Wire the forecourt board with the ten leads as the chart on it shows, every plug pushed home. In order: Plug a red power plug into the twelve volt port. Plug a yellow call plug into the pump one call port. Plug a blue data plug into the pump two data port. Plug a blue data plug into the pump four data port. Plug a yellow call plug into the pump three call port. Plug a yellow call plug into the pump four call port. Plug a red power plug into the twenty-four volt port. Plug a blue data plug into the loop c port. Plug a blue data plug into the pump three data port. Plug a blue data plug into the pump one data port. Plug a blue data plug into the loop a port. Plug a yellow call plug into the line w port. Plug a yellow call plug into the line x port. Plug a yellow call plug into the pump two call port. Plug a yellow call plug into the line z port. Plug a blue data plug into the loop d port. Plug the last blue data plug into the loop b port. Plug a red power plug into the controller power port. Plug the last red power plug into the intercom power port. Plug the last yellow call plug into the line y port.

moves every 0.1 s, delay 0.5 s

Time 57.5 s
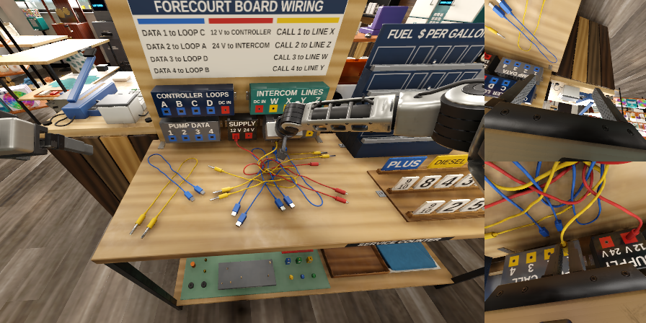C544 R531602385497578563400500495012e584534307 L404562320492577564401500487110e370543229 E492543

R499500511
R499500512501501500500
R499501513
R500501515502500500500
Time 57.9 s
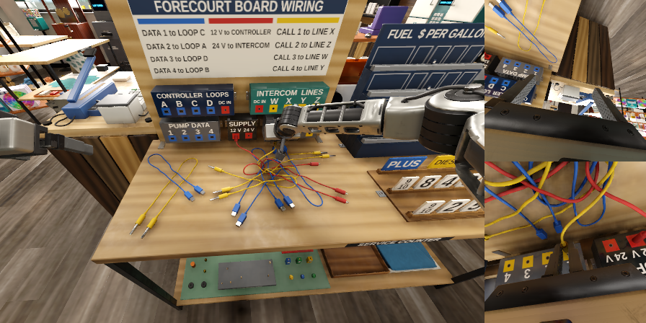C544 R531604389497578563400500495012e581535308 L404562320492577564401500487110e370543229 E492543

R500501518
R500501517
R500501515
hold
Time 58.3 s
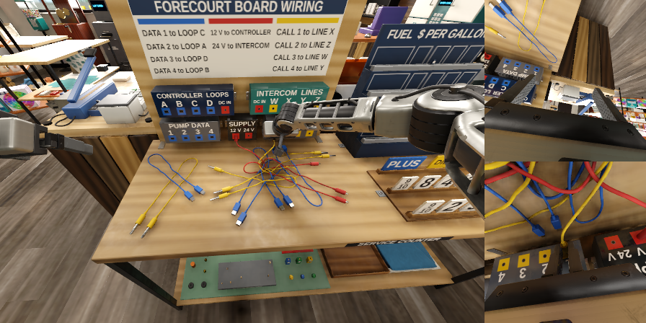C544 R531604393497578563400500495012e578536309 L404561320492577564401500487110e370543229 E492543

R500501513
hold
hold
R500500510
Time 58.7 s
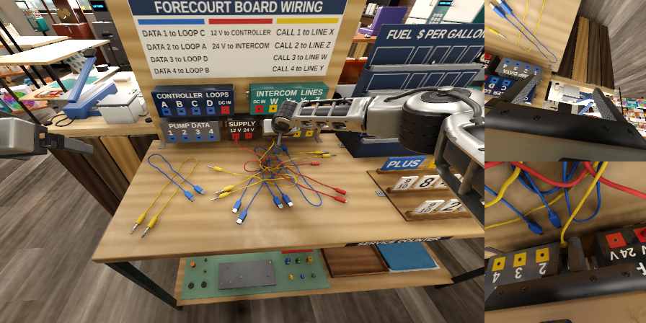C544 R531605397497578563400500495012e575537310 L404561320492576564401500487110e370543230 E492543

R500500507
R500500504502500501500
R500499502501500501500
hold
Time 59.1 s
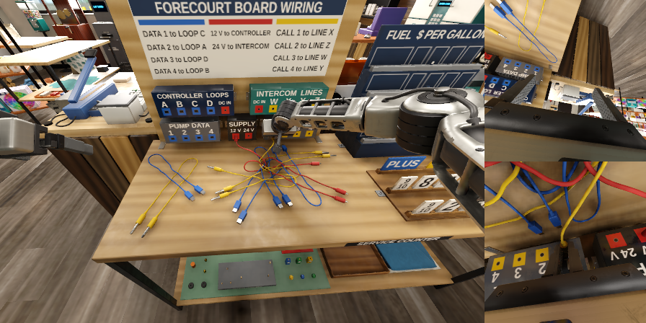C544 R531605397497578562400501495012e575538311 L404561321492576564401500487110e370543230 E492543

R500499502500500500500
hold
hold
R500499502501500500513
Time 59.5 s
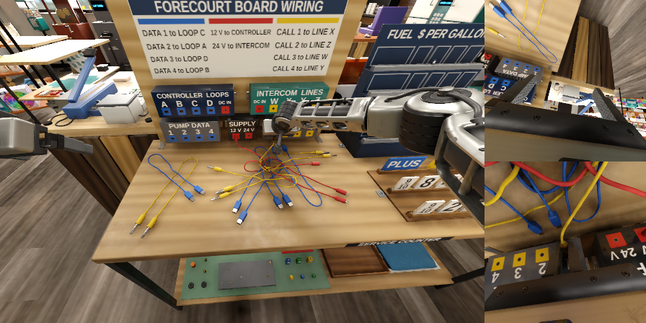C544 R531605396497578563400500495012e576537310 L404561320492577564401500487110e370543229 E492543

hold
hold
hold
hold
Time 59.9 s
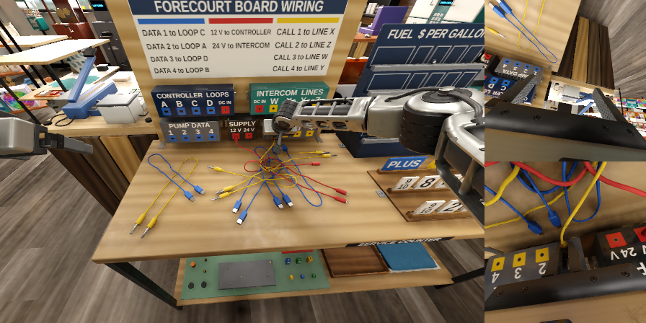C544 R531605396497578562400500495012e576537310 L404561320492577564401500487110e370543229 E492543

R500500499
R501498497 L501501501500502500489
R501493494 L504503502500505500500
R501488490 L506505502500508500482
R500479488e512485496 L508508503500512500500
R501471488e514479494 L511510505500516500480
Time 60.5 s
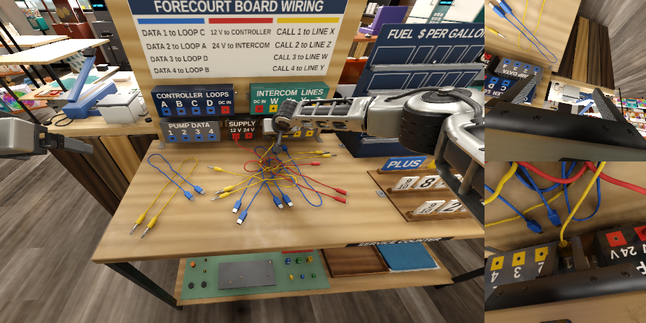C544 R531604397497578563400500495025e576537310 L404561320492577564401500487110e370543229 E492543

R501464490500499500500e513478494 L513511505500518500500
R503462491500499500503e513479493 L513512505500519500481
R508464487500499500500 L512512505500519500500
R514469481500498500500 L512512506500519500488
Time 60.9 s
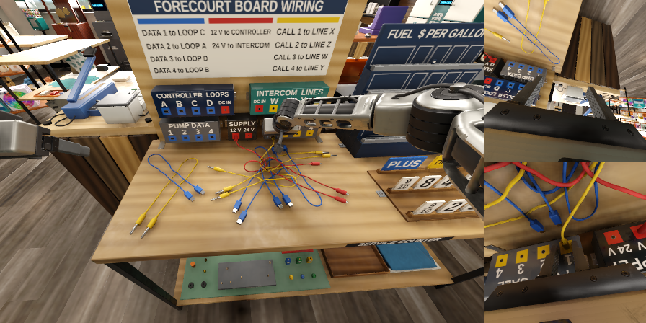C544 R531602394497578563400500495025e578535309 L406563321496577564400500494082e370543228 E492543

R521477474 L513511506500519500500
R525482468500499500500 L513511505500519500497
R527485465500498500500 L513511505500518500500
R528486464e535495469 L513511505500518500500
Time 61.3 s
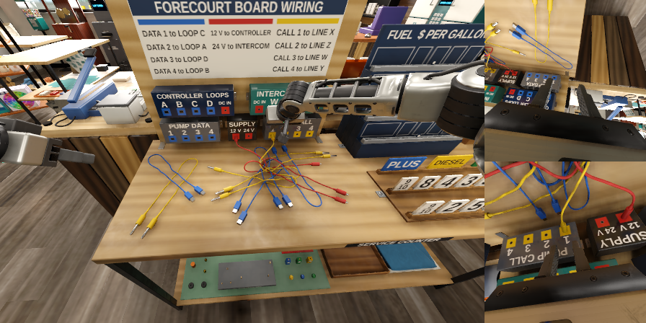C544 R531589390497577563400500494028e584527306 L410567323510577563401500516047e370543227 E492543

R528487464500499500500 L513512505500519500500
R528487464500499500500 L512512505500519500500
R528487464500498500500 L512511506501519500500
R528487464 L513511506501519500500
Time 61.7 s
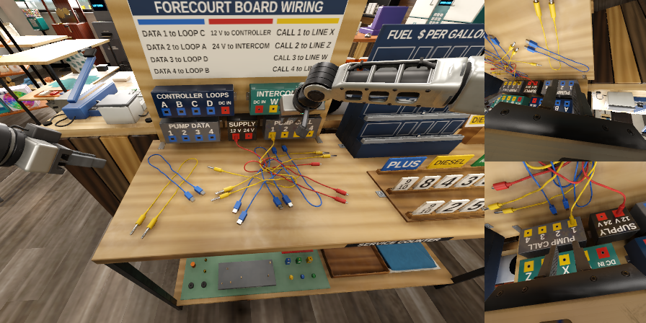C544 R539577380495577564400500492028e597522298 L415572325528577558410500544028e371548230 E492543

R527487465500499500500 L513512505500518501500
R525488468500499500500 L512512505500518501500
R520491474 L512512505500519500500
R514493482499499500500 L512511505500519500500
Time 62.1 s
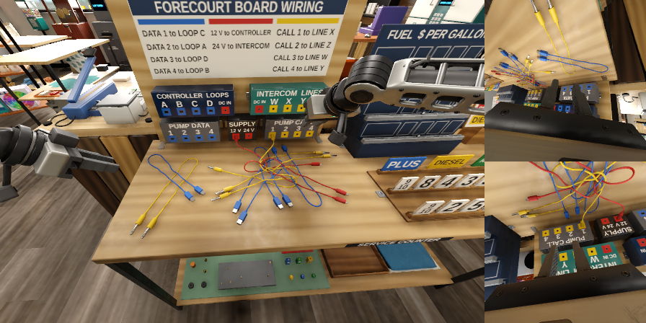C544 R552570362493576564401500490028e613521283 L422578328545577546428501570028e374555237 E492543

R508496491 L512512505500518500500
R504499496 L512512505500518500500
L513512505500518500500
L513511506500519500500
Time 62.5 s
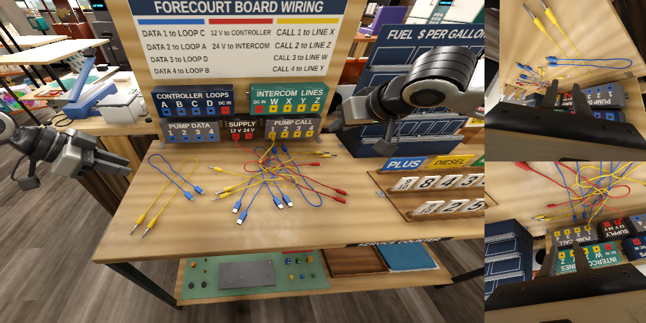C544 R563564347492576564401500488028e623526266 L427583330556577532451500587028e378561246 E492543

L512511505500519501500
L512512505500518501500
L512512505501518500500
L512512505501518500500
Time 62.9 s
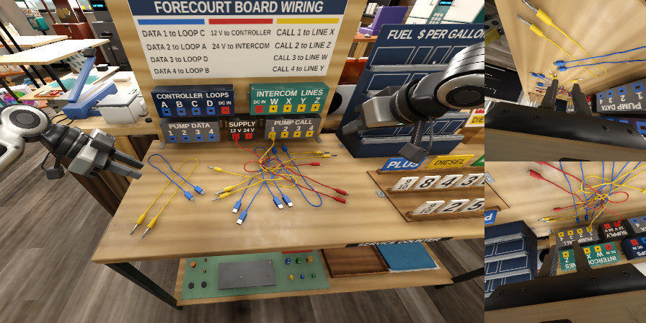C544 R567562342491577564401500487028e626529259 L432588332562576517474500596028e384564256 E492543

L512512505500519500500
L512511505500519500500
L512511505500518500500
L511512506500518501500
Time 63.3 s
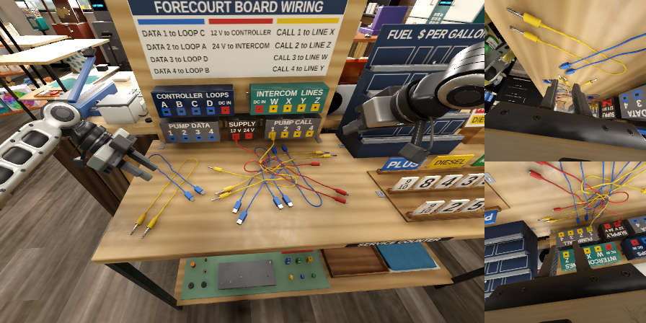C544 R568562342491577564401500487028e626529259 L437593334564577498502500600028e392565267 E492543

L512512506500518501500
L512512505501518500500
L511511502501515500500
L510510500500512500500
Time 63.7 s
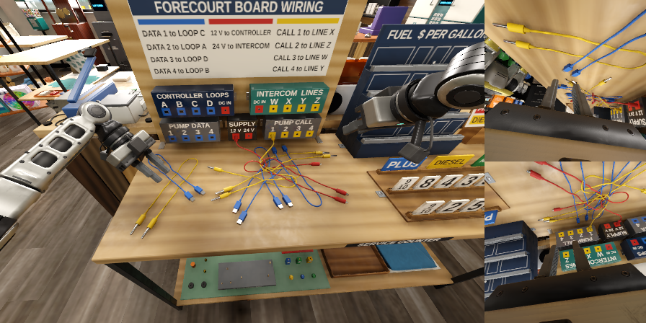C544 R568562342491577564401500487028e626529259 L443598337561576478534500594028e402564277 E492543

L508509498500508501500
L507507498
L503505498500501500500
L501502499
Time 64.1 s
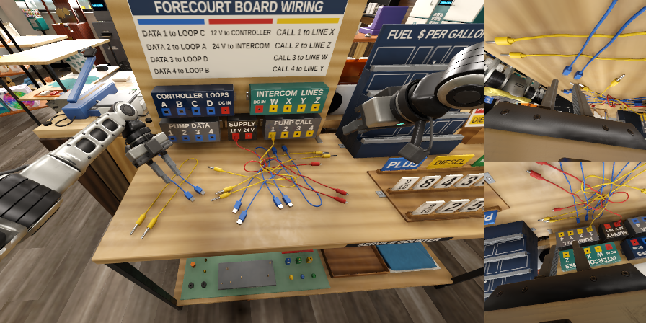C544 R568562342491577564401500487028e626529259 L449604339553576463558500581028e415559287 E492543

hold
hold
hold
hold
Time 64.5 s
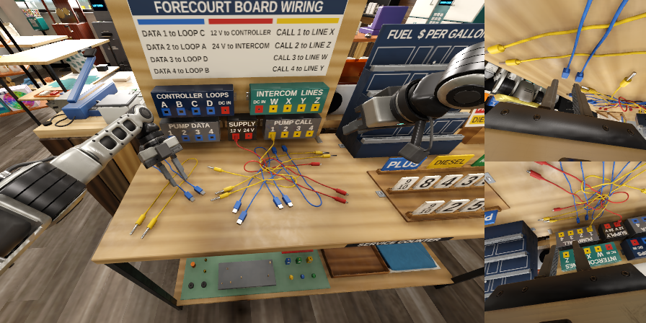C544 R568562342491577564401500487028e626529259 L452607338547577456568500574028e422558291 E492543

hold
L501501500
L501502499
L504504496
L506507494
L509510492
L510512491
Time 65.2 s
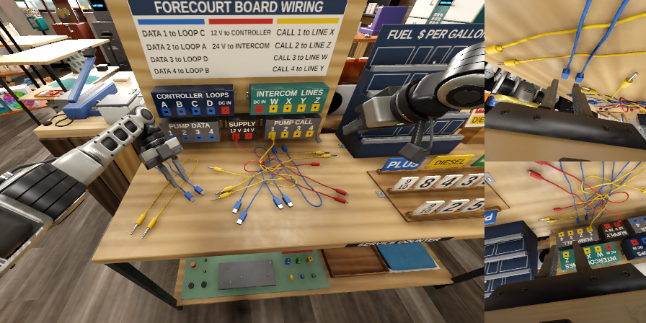C544 R568562342491577564401500487028e626529259 L453608338547576456568500573028e422559291 E492543

L508514493501500500500
L504513496
L502511498
L501508499
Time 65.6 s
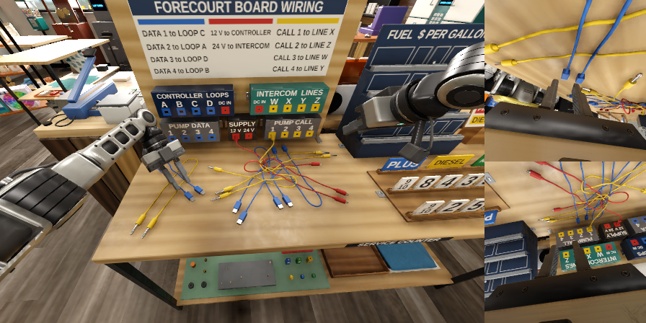C544 R568562342491577564401500487028e626529259 L454610337547576456568500573028e421561289 E492543

L500504500
L500502500
hold
L500500500500500500473
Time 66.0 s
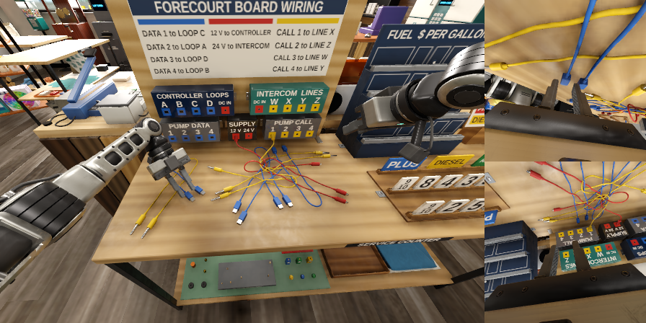C544 R568562342491577564401500487028e626529259 L458615334547577457568500573028e420566287 E492543

hold
hold
hold
hold
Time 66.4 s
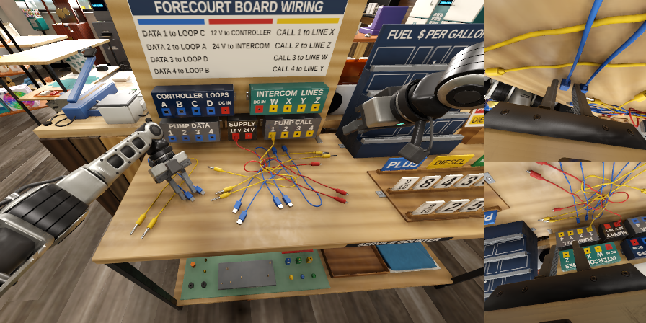C544 R568562342491577564401500487028e626529259 L458618333547577457568500573028e421566287 E492543

hold
L500499500
L499497501
L498492503
L497487504500498500500
L496484506500494500500
L495484509500490500500
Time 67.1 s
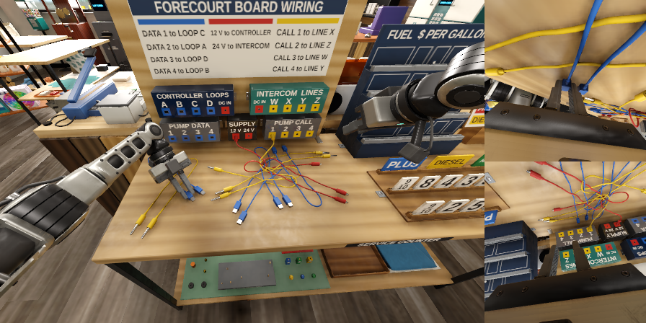C544 R568562342491577564401500487028e626529259 L458618333547577457568500573015e421566287 E492543

L495487511499486500500e488495497
L497490511499484500500
L497492512500482500500
L497493512501481499500
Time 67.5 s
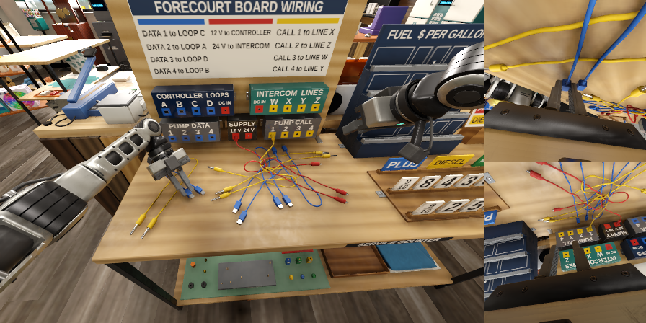C544 R568562342491577564401500487028e626529259 L457614334548577457567500574015e420565287 E492543

L497494512500481499500
L497494511500481500500
L497494512500481500500
L497495512500481500500
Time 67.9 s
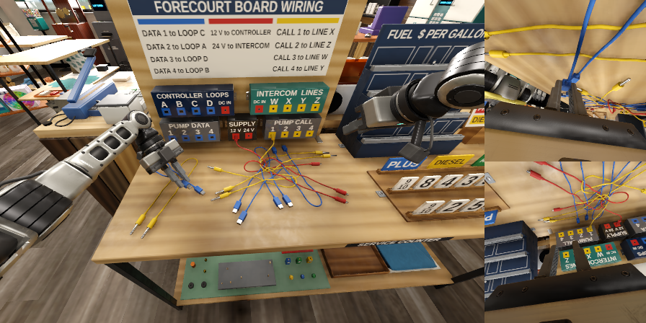C544 R568562342491577564401500487028e626529259 L455608339555577467552500586015e415563286 E492543

L497495513500480500500
L497496513500481500500
L497496513500481499500
L497496513500481500500
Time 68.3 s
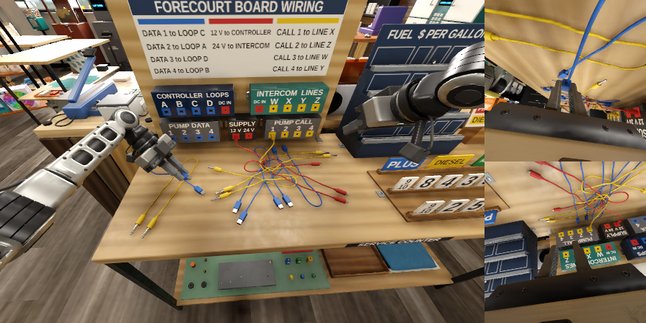C544 R568562342491577564401500487028e626529259 L454606343562576482529500596015e409566281 E492543

L496495513500481500500
L497496512500481500500
L497497512500481500500
L497496513501481500500
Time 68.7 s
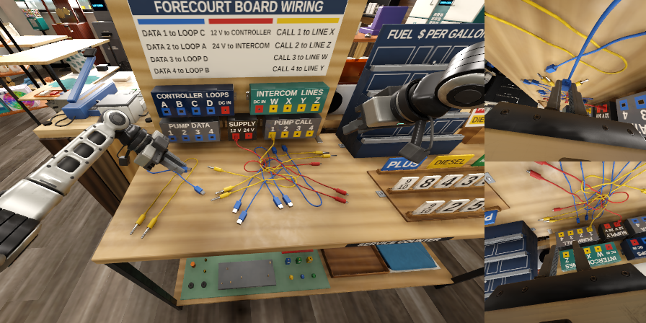C544 R568562342491577564401500487028e626529259 L453603350564577503496500600015e405568277 E492543

L497496513500481500500e494499495
L496496513500480499500
L496496513500481500500
L497496512500481500500
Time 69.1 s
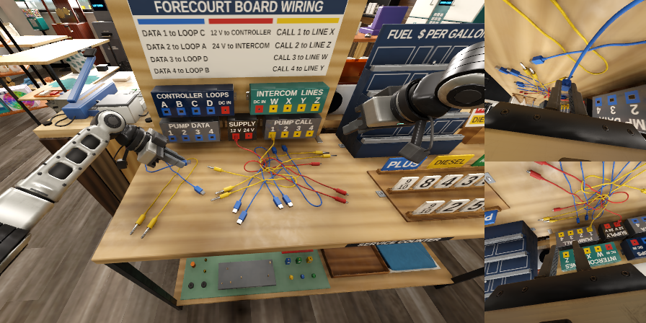C544 R568562342491577564401500487028e626529259 L451601355561577521467500595015e402570274 E492543

L497495513500481500500
L496496513500481500500
L497496513500481500500
L497496512500480500500
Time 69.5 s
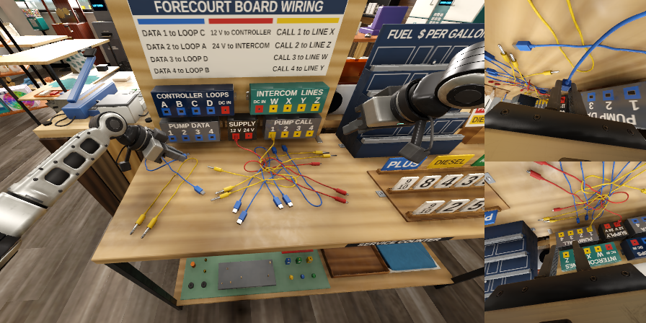C544 R568562342491577564401500487028e626529259 L450600360554576536445500583015e400570272 E492543

L497495512500480500500
L496495512500481500500
L496495512501481500500
L496496512501481500500
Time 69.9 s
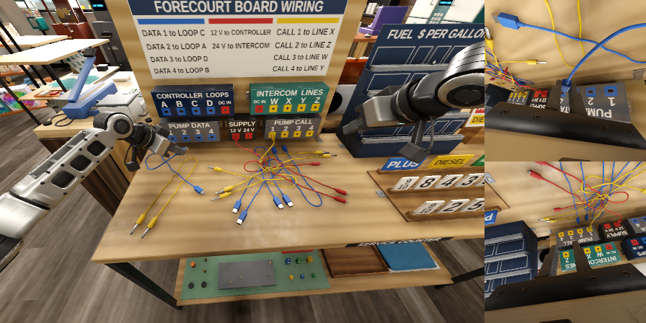C544 R568562342491577564401500487028e626529259 L448598366539576551421500561015e401570272 E492543

L496495512500481500500
L497495513500481500500
L498497513500484500500
L498498513500488500500
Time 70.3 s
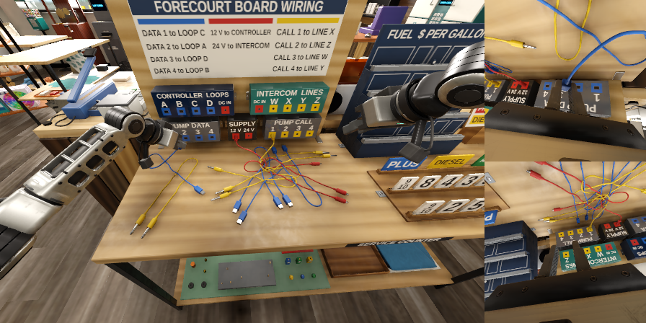C544 R568562342491577564401500487028e626529259 L447596372523576561407500536015e404570275 E492543

L498499511500492500500
L498500509500496500500
L499500506
hold
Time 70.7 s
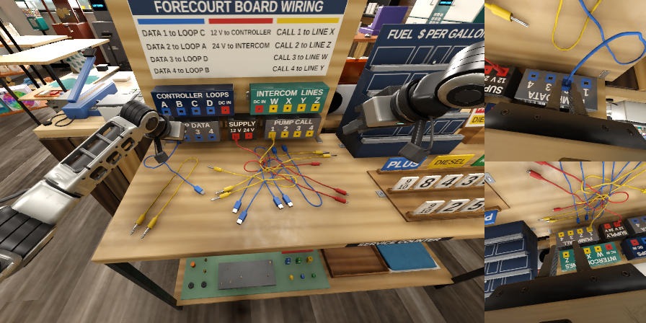C544 R568562342491577564401500487028e626529259 L445594377505576565400500507015e410570280 E492543

hold
hold
L500501500
hold
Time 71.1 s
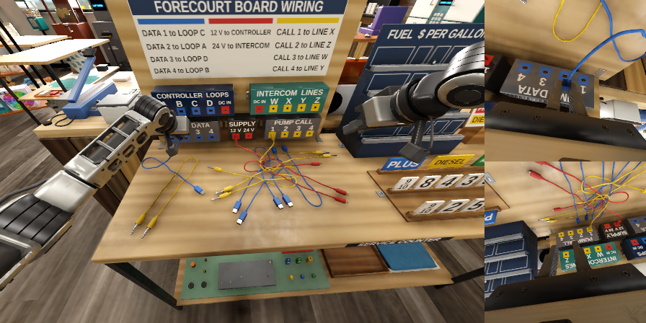C544 R568562342491577564401500487028e626529259 L444593382496576565400500494015e416568283 E492543

hold
hold
L500501500
L500502501500499500500
L500508502
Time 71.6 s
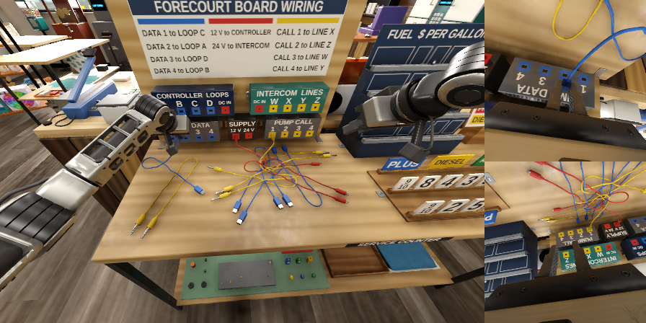C544 R568562342491577564401500487028e626529259 L444593383496576565400500494015e416568284 E492543

L500513502
L500519503
L499521505501500500500
L500518507
L500512508
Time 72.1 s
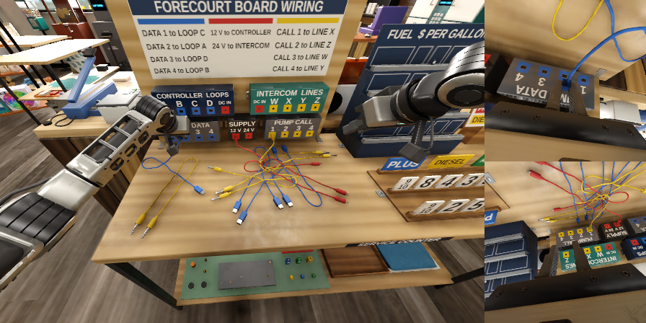C544 R568562342491577564401500487028e626529259 L444594383496576565400500494015e416568284 E492543

L500506509
L499502509
L499500510
L499500511501500500500
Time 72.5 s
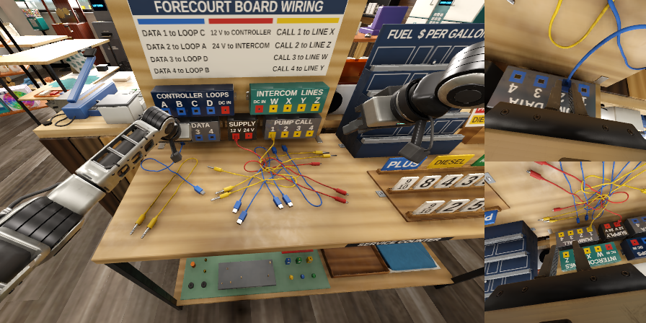C544 R568562342491577564401500487028e626529259 L444601385496576565400500493015e418570283 E492543

L499501513502500500500
L499501512
L499502512
L499502513503499500500
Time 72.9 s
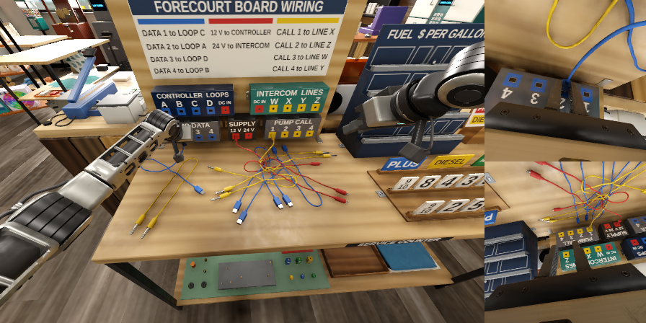C544 R568562342491577564401500487028e626529259 L444605389495575565400500493015e421570285 E492543

hold
L499502514
hold
L499502513
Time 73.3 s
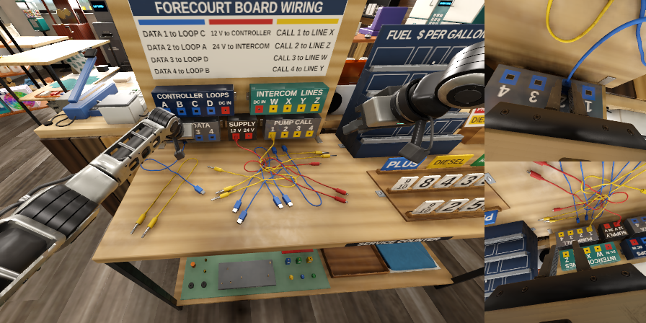C544 R568562342491576564401500487028e626529260 L444605392496575566400500494015e424568288 E492543

L499502511503500500500
L499502509
L499501506502500500500
L500501504
L500501503
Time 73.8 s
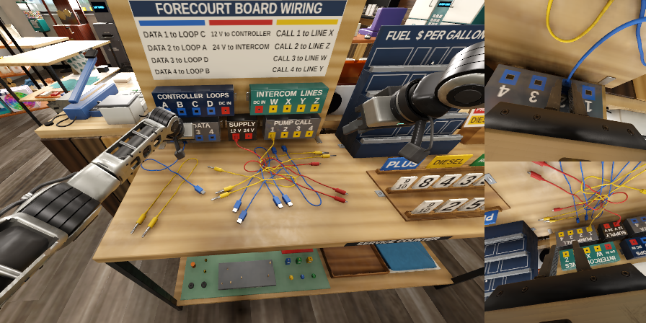C543 R568561342491576564401500487028e626529260 L444605393495576565400499493015e425567289 E492543

hold
hold
L500501504501500499512
hold
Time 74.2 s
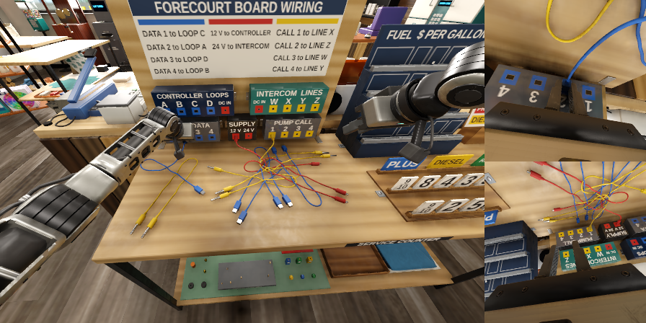C544 R568562342491577564401500487028e626529259 L444605392495576565400499494015e424567288 E492543

hold
hold
hold
L500499499
L500498497
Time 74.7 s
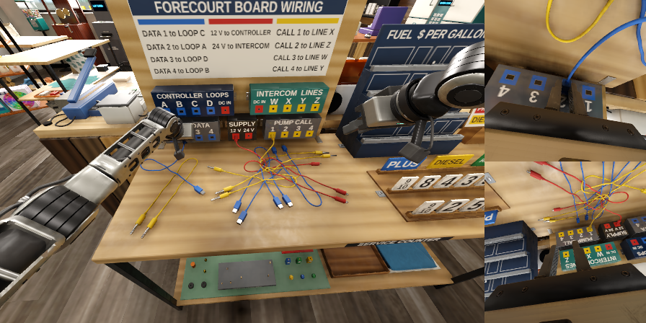C544 R568562342491577564401500487028e626529259 L444605392496575566400500494026e424568287 E492543

L500493493
L500487490
L500478488e486497497
L500470487499499500500
L500462489
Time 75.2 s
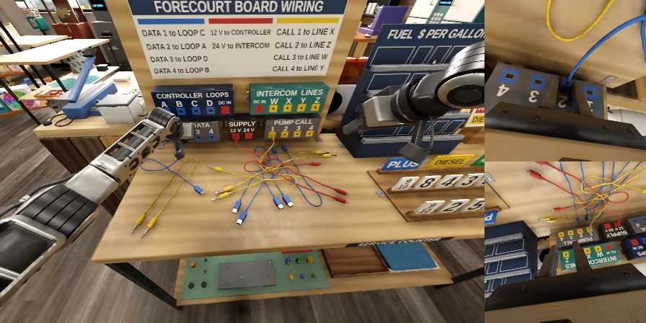C544 R568562342491577564401500487028e626529259 L444605392496575566400500494027e424568287 E492543

L497460490
L491465484500499500500
L485471476
L480479468499499500500
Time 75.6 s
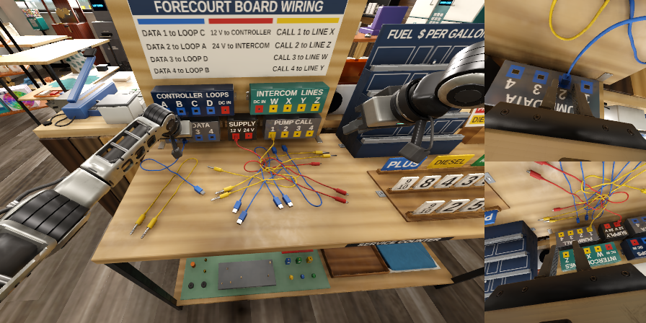C544 R568562342491577564401500487028e626529259 L444599388496575566400500493027e420568285 E492543

L477485463499499500500
L475488460499499500500
L474489458499499500500e467500472
L474489458
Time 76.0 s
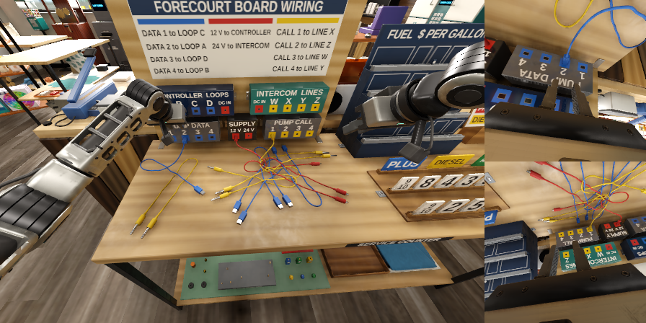C544 R568562342491577564401500487028e626529259 L443584383495575566400500493027e414564285 E492543

L474489458499499500500
L475489458
L475489458499499499500
L474489458499498499500
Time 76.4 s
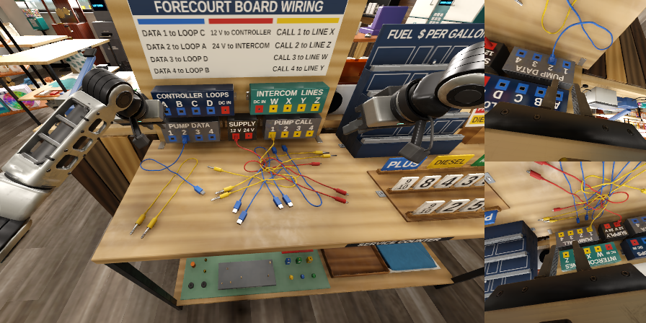C544 R568562342491577564401500487028e626529259 L433575367494575565400500491027e402566276 E492543

L474489459
L475489460499499500500
L477490463
L482492471
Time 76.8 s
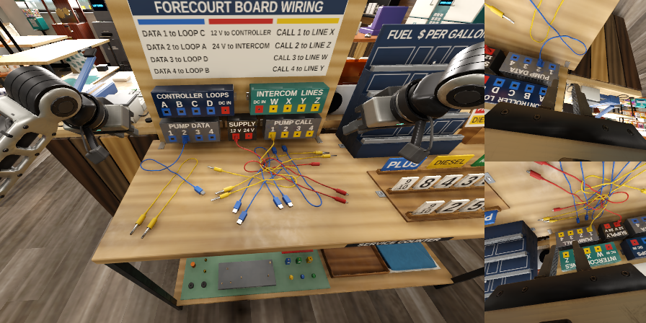C544 R568562342491577564401500487028e626529259 L421570348493576565401500490027e388565263 E492543

L487495479
L492497488
L497499495
L499500499500499500500
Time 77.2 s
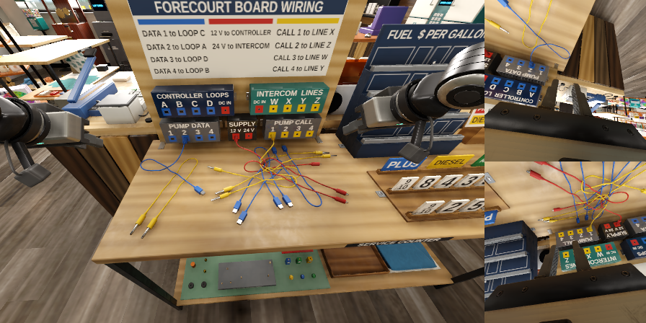C544 R568562342491577564401500487028e626529259 L410565330492576564401500487027e377559245 E492543

hold
hold
B499500501
B499500510
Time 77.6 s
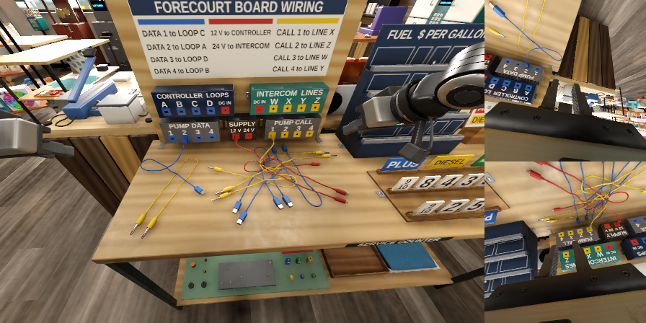C544 R568562342491577564401500487028e626529259 L404562321492576564401500487027e372552232 E492543

B500500527
R499500501 L499500500 B500500545
R498500501 B500500556
L499500499 B500500559
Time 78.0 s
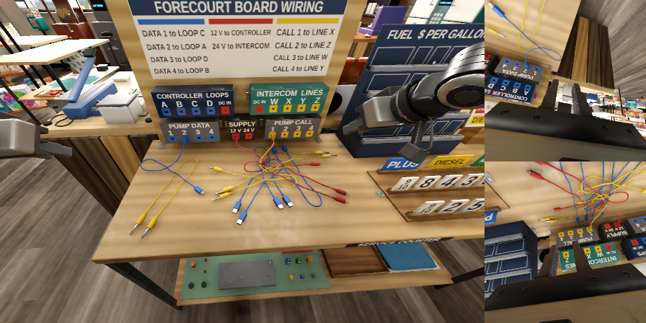C544 R568562342491577564401500487028e626529259 L404562320491576564401500487027e372552232 E492543

B500500554
B500500542
B500500524
R501500500
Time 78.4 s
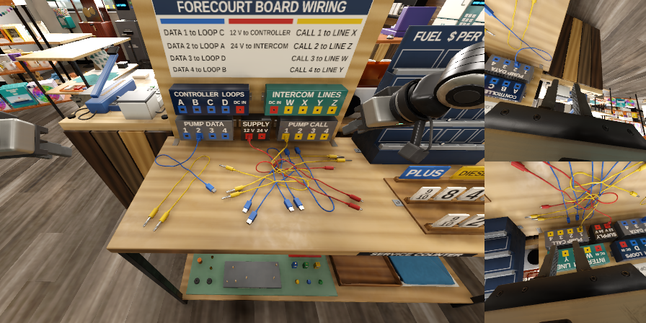C544 R567562342491577564401500487028e626529256 L404562320491577564401500486027e372552235 E492543

R502500500 L501500501
L501500501
hold
hold
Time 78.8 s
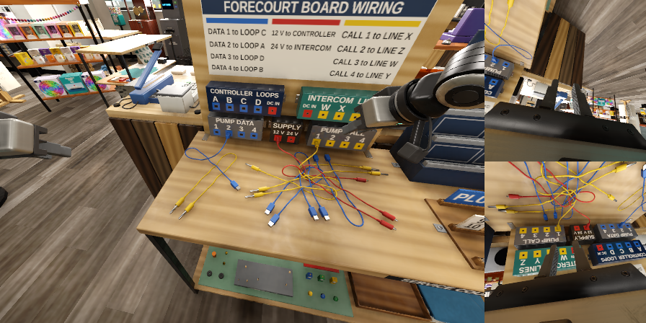C544 R567562342492577564401500487028e626529258 L404562320492576564401500487027e372551233 E492543

E498500
E485500
E462500
E442500
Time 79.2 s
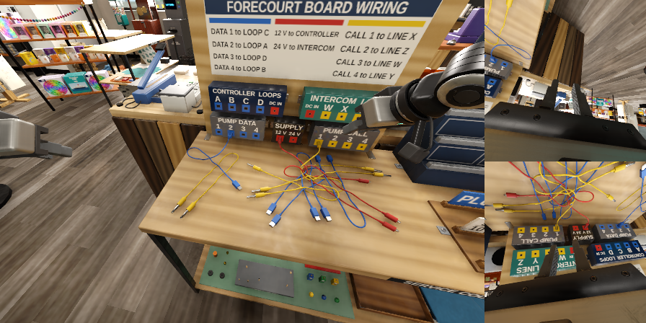C544 R568562342491577564401500487028e626529259 L404562320491577564401500487027e372552232 E492543

E441500
E459500
hold
hold
hold
